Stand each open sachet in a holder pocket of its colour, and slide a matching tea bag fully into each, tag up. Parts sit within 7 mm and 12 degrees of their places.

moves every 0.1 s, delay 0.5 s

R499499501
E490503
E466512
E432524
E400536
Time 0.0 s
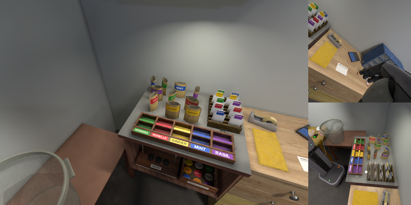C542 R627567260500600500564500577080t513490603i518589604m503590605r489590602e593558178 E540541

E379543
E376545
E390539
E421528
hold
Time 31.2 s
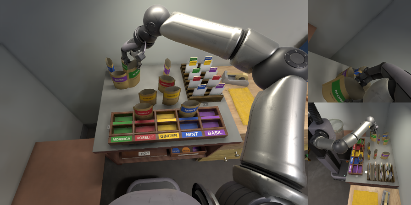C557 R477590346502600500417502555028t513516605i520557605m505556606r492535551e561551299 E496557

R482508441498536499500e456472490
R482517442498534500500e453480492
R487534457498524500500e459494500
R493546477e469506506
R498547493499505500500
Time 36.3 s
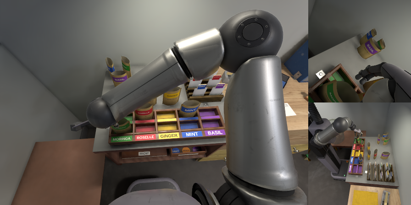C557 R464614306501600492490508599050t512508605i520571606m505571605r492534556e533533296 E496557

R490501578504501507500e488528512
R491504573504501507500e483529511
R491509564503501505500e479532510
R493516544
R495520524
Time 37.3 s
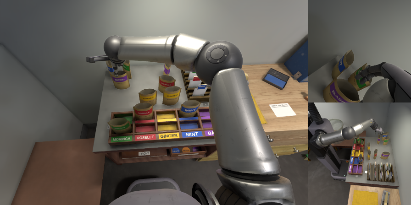C557 R457611364484599498492501600050t512508605i520571606m505571605r492534556e530552304 E496557

hold
hold
hold
R500499498
hold
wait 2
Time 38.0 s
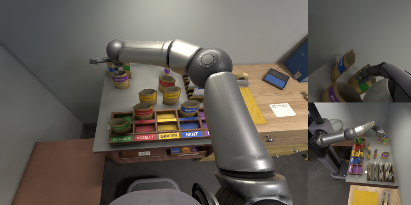C557 R456615367483599498492500600050t512508605i520571606m505571605r492534556e528555305 E496557

R499514499t500503500i500496500m500496500
R499526499m500495500
R499525499t500503500i500496500m500495500
Rt500504500i500495500m500495500
R500502499t500504500i500495500m500495500
Rt500504500i500494500m500495500
Rt500504500i500494500m500495500
Rt500505500i500494500m500495500
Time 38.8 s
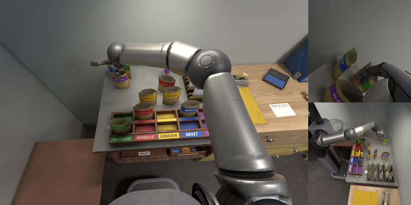C557 R456619367483599498492500600046t512509605i520568606m505569605r492534556e528557305 E496557

Rt500505500i500494500m500495500
R500497499t500505500i500493500m500495500
R500487499t500503499i500498499m500499499
R501475498t501507499i499497499m500499499r500500498
R505458496t501508498e512481497
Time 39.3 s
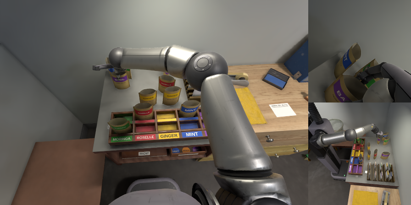C557 R456623367483599498492500600034t513514605i520561606m505561605r492534556e527558305 E496557

R513447491t501508499i499496499m500497500r500500497e522474495
R527443484
R541445477
R552451471499500500500i500495499m500497499r500501498
R558459467e564473478
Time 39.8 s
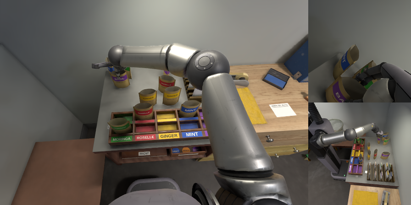C557 R456619367483599498493500600029t512516605i520557606m505558605r492534555e528556305 E496557

R562471465498500500500e567483474
R565482463e569493471
R567491463498500499500
R569497462
R569500462498500499500
